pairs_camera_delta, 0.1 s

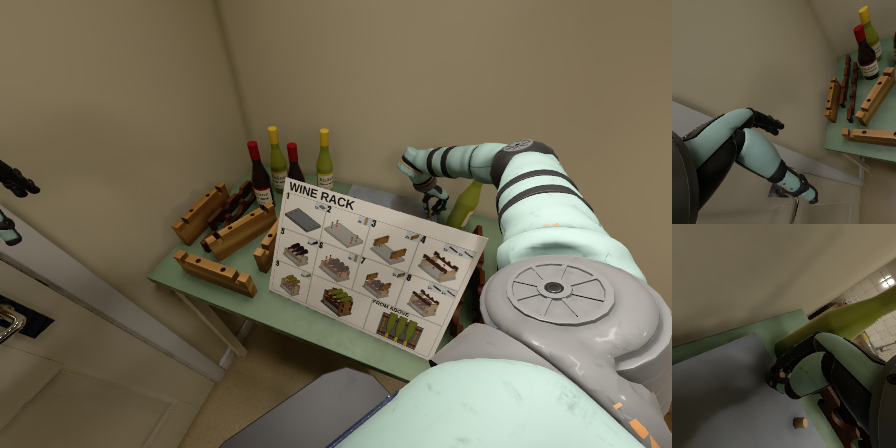R 305 -42 799, -2 70 71, 100 8 -5, 3, tips 13 30 104, 20 45 105, 5 48 105. L -398 -17 311, -2 67 74, 52 64 -57, 81, tips 13 10 103, 18 -89 104, 3 -90 105. Base. Head -32 46. Camera 607, 2 -67 -74

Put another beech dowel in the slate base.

R: position x=+0 y=+3 z=+4 grip=-3 thumb thumb_x=+0 thumb_y=+12 thumb_z=-4 index index_x=-1 index_y=-6 index_z=-2 middle middle_x=+0 middle_y=-8 middle_z=-4 | L: position x=+0 y=+0 z=+0 rotation rx=+0.1 ry=+0.0 rz=+0.0
